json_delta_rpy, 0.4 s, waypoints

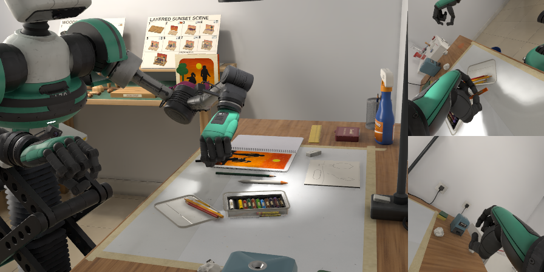R 559 -288 170, 73 4 -68, 68 3 73, 5, tips 18 32 106, 18 62 108, 7 43 74, -10 40 66, -22 39 60. L 543 114 73, 1 2 -100, -4 100 2, 0, tips 18 -37 105, 19 -53 108, 7 -44 63, -10 -43 56, -22 -42 51. Base. Camera 1191 -841 484, -56 78 -28, 82 57 -5

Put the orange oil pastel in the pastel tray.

{"right": {"position": {"x": 0.1, "y": -0.1, "z": -0.1}, "thumb": {"thumb_x": 0.1, "thumb_y": 0.1, "thumb_z": 0.0}, "index": {"index_x": -0.5, "index_y": -0.4, "index_z": 0.1}, "middle": {"middle_x": 0.0, "middle_y": -0.3, "middle_z": -0.5}, "ring": {"ring_x": -0.1, "ring_y": -0.5, "ring_z": -0.8}, "little": {"little_x": 0.3, "little_y": -0.1, "little_z": 0.0}}, "left": {"position": {"x": 21.1, "y": -11.2, "z": 13.1}, "rotation": {"roll": -1.3, "pitch": -2.7, "yaw": 29.3}, "thumb": {"thumb_x": 1.1, "thumb_y": -9.0, "thumb_z": -5.2}, "index": {"index_x": 2.3, "index_y": 9.4, "index_z": -5.6}, "middle": {"middle_x": 0.0, "middle_y": -0.1, "middle_z": 0.0}, "ring": {"ring_x": -0.3, "ring_y": -0.3, "ring_z": -0.4}, "little": {"little_x": 0.5, "little_y": 0.5, "little_z": 0.3}}, "base": {"forward": -0.2, "left": -0.2, "turn_left": 0.0}}
